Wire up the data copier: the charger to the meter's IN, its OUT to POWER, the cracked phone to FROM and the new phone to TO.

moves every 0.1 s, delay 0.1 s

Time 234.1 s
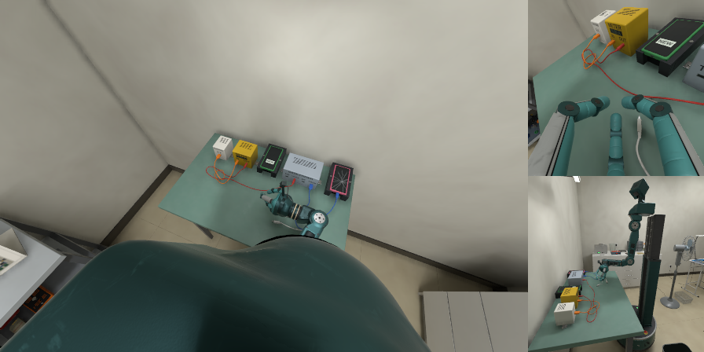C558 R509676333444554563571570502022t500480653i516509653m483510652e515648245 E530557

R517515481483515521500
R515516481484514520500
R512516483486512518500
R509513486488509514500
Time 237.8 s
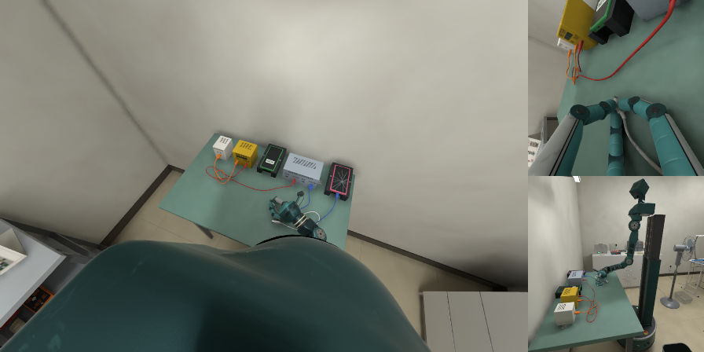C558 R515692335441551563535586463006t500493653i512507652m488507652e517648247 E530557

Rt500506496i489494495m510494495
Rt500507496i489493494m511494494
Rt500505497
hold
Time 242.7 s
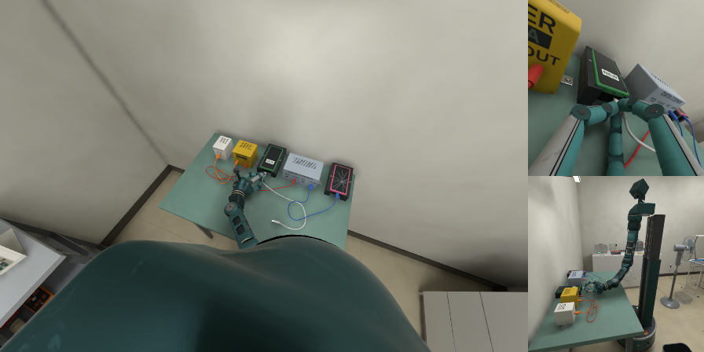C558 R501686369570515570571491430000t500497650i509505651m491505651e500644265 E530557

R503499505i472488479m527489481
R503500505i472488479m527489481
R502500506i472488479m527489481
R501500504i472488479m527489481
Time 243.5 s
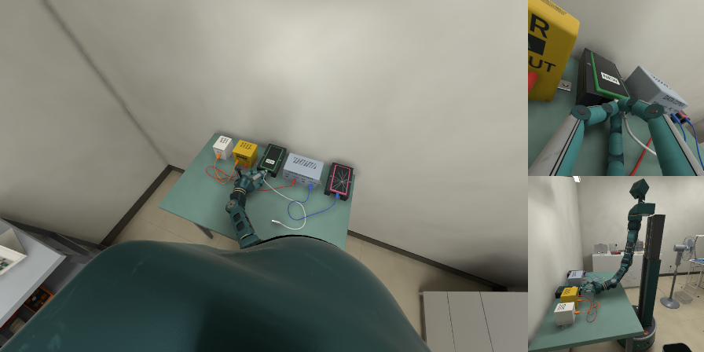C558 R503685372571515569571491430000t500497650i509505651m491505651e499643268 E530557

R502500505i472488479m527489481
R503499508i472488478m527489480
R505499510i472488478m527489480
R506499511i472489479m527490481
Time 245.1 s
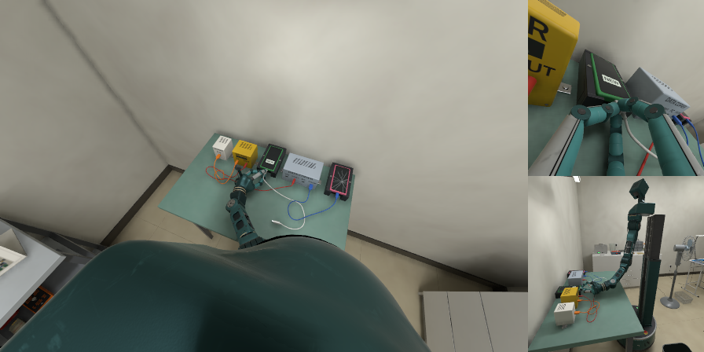C558 R503685373571514569571492430000t500498649i509505651m491505651e499643268 E530557

hold
R500500499
hold
hold
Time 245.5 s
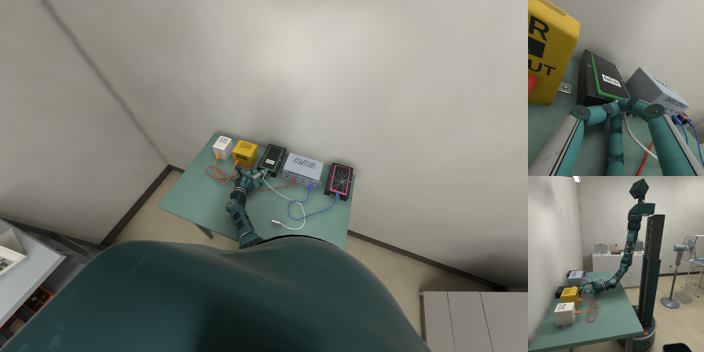C558 R503685373571514569571492430000t500498649i509505651m491505651e499643269 E530557

R501499503
R503499507
R503499507
hold
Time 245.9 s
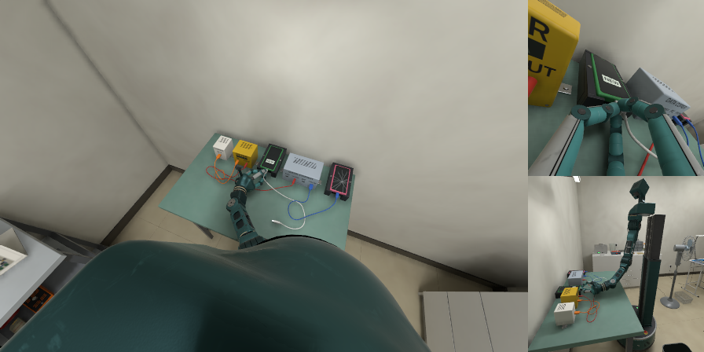C557 R503685375571514569571492430000t500498648i509505651m491505651e499642271 E530557

R501500503
R500500500t500510494i481489487m518489488
R500500499t500503498i493496496m507496496
Rt500499500i501500500m499500500
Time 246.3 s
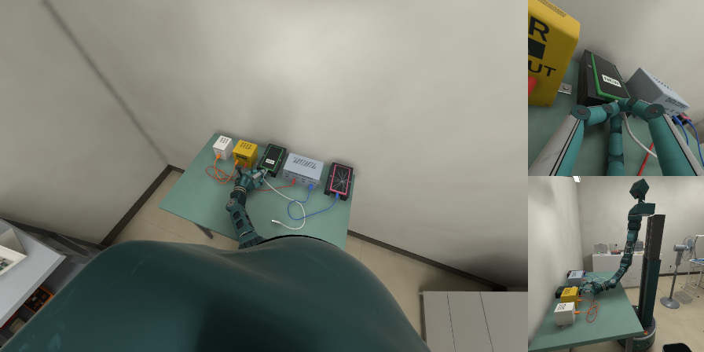C558 R503685373571514569571492430000t500497649i510506652m491505651e499643269 E530557

hold
Rt500499500i501501500m499501500
Rt500498499i501501499m499501499
Rt500492501i504502500m496502500
Rt500489502i505503500m494504500
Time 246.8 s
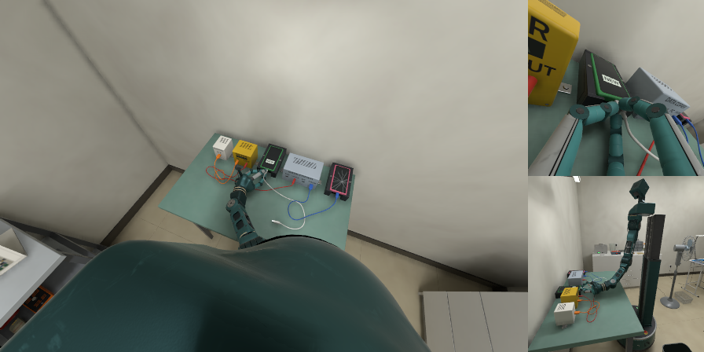C558 R503685373571514569571492430005t500495649i512507652m488507651e499643269 E530557

Rt500490503i504502501m494504501
R500500500t500494502m498501501
Rt500495502m499501502
R498500499t500495502
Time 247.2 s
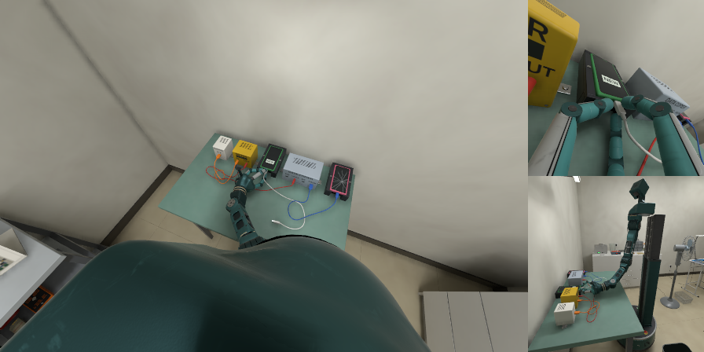C558 R503685374571514569571492430018t500486651i516509652m484509652e499643269 E530557

R494500497t500494502m499501501
R488499493t500494502
R485497490500499499500t500492502i502501500m497502500
R484494490501498496500t500495500i504502500
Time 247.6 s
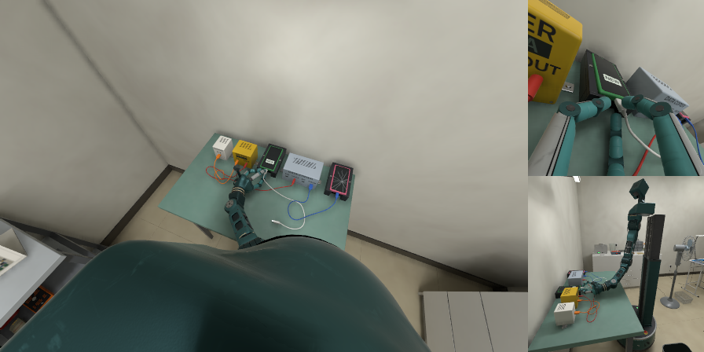C558 R500685371571514569571492430022t500480653i516509652m483510653e498643267 E530557

R486490492502496493500t500498499
R490484497503491487500t500500499
R495479501503487482500
R498475503503486478500
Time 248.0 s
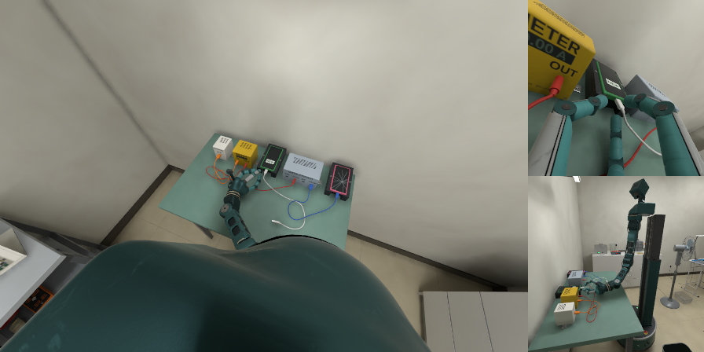C558 R494680369565502576575483436029t500477652i520511652m480512653e500645262 E530557

R499472503504485475500
R500470501505486473500
R502470498505489472500
R500474496504490473500
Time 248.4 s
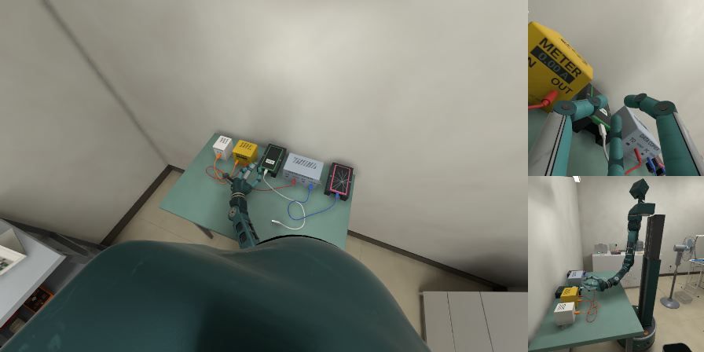C558 R493667370544477587576459450030t500477652i520512652m480512653e506647255 E530557

R497480495502490474500
R490489495499488475500
R484496496496486475500
R484497496496486475500
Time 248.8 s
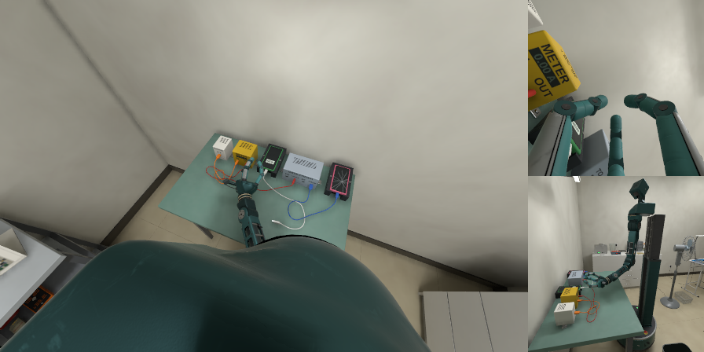C558 R490660369518464591563433461030t500477652i520512652m480512653e510648248 E530557

R487494495498488475500
R492490493500490474500
R497487491502492472500
R500488490503493471500
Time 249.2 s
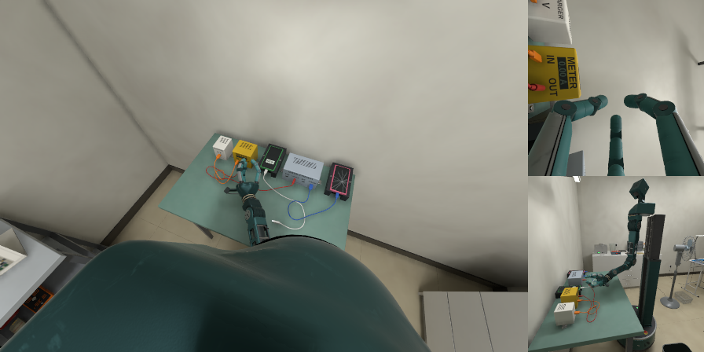C558 R485657366489465593539412471030t500477652i520512652m480512653e511648243 E530557

R500491489502492471500
R500495488500492471500
R501497488499492471500
R503499487499493471500
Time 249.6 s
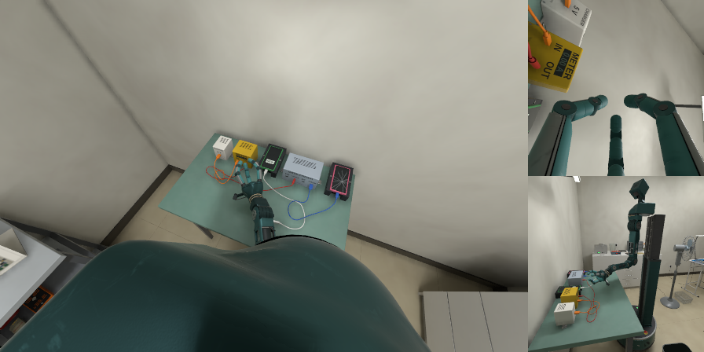C558 R484654361464473589502404472030t500477652i520512652m480512653e512648238 E530557

R504500486499493470500
R506501485498492470500
R508502484497492471500
R509503483497492471500
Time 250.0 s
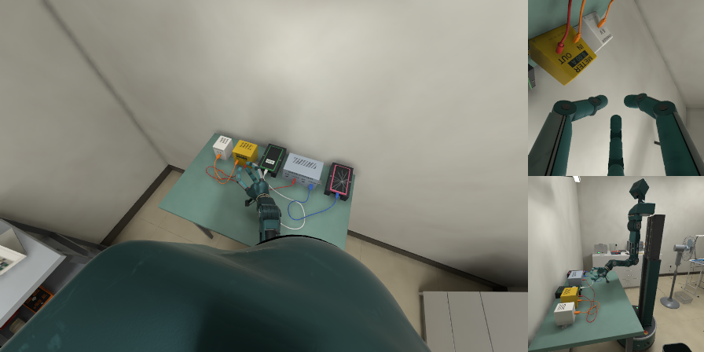C558 R486655355447495585464411472030t500477652i520512652m480512653e512648235 E530557

R509504482496491471500
R510505480496490472500
R511506479496490472500
R512507478495489472500
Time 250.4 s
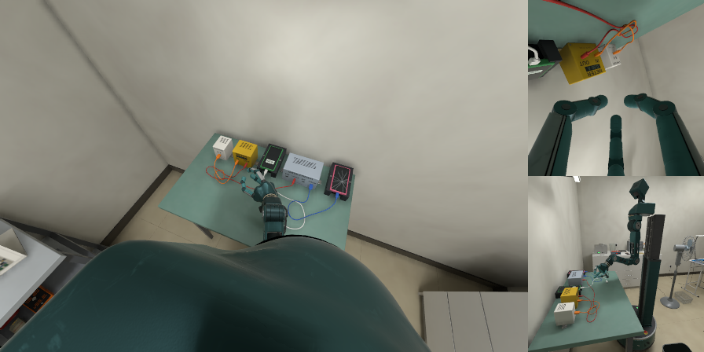C558 R490657346440523576435431469030t500477652i520512652m480512653e512648232 E530557

R512507477494488472500
R512508476494487473500
R512509476494486473500
R513511476494485474500
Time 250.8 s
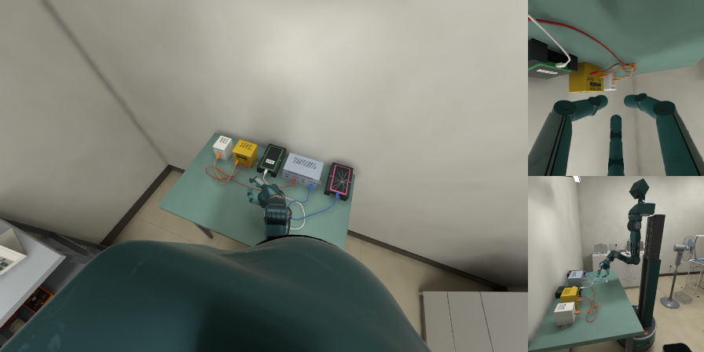C558 R495662336443553563418459460030t500477652i520512652m480512653e511648231 E530557

R512512476494485474500
R512513477493484474500
R512513478493483475500
R513513480493483476500
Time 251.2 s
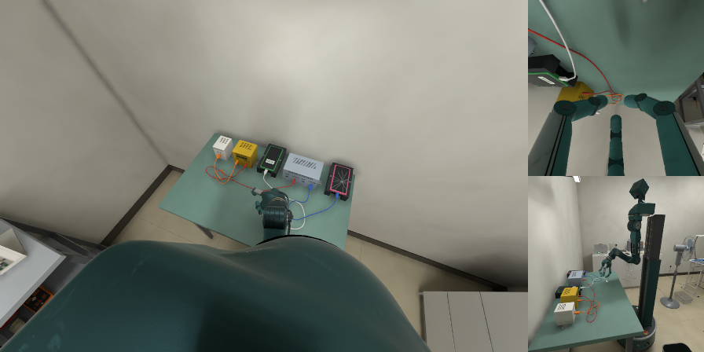C558 R501667326455577545419486444030t500477652i520512652m480512653e512648230 E530557

R513515481493483476500
R513515483493482476500
R513516484493481476500
R514516486493481476500
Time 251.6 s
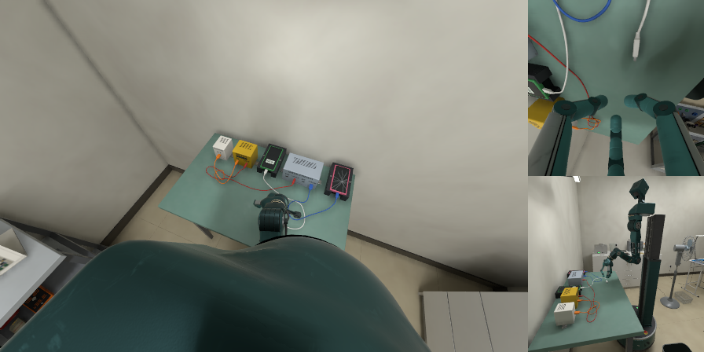C558 R507674318476593528434506425030t500477652i520512652m480512653e513647227 E530557

R514515488494481476500
R514514490494481477500
R514515491494481477500
R512513493495483479500
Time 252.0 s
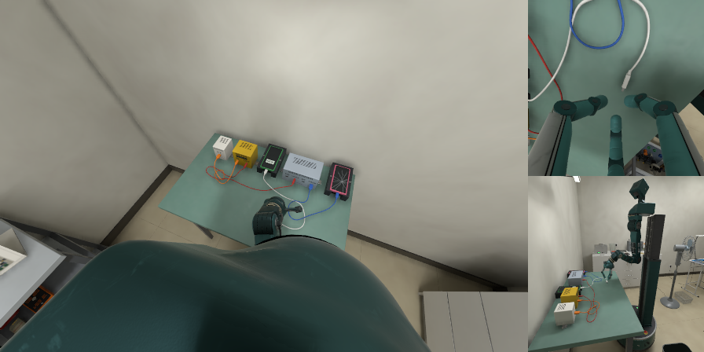C558 R514680312504599516462517409030t500477652i520512652m480512653e514647224 E530557

R510511495496485482500
R507508497497489488500
R504505498498493493500
R502502499499497496500
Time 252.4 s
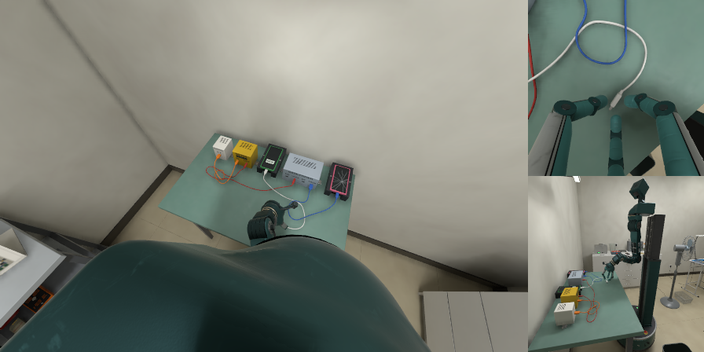C558 R518685311523596514484518403030t500477652i520512652m480512653e516646222 E530557

hold
hold
hold
hold
hold
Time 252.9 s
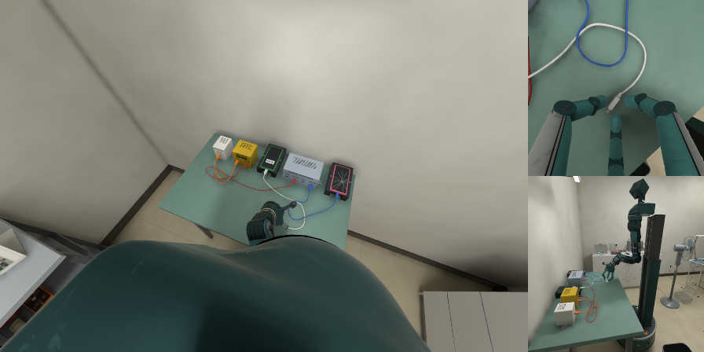C558 R519685310526596514486518403030t500477652i520512652m480512653e516646222 E530557

hold
R499502500500502501500
R499504500500504501500
R499507501500506500500
R498508501500506500500
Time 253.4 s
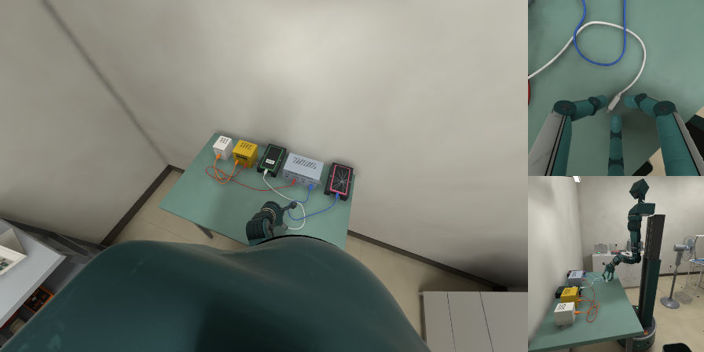C558 R519686310525596512481518403030t500477652i520512652m480512653e516646223 E530557

R498510501500505500500
R499510500
R500509500500501500500
R500507499
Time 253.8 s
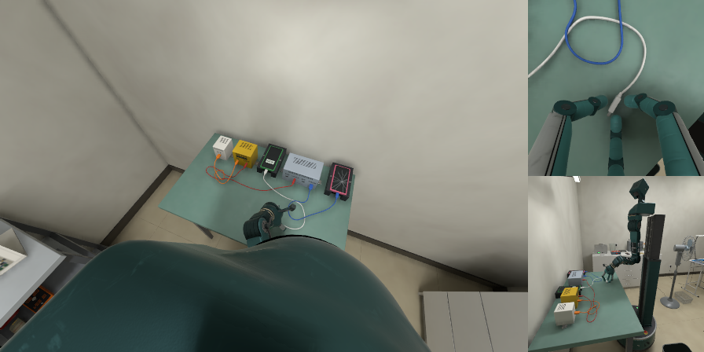C558 R518690311526596511477517404030t500477652i520512652m480512653e516647224 E530557

R500505500
R500503500
hold
Rt500502500i498499500m502499500
Rt500505500i496498500m504498500
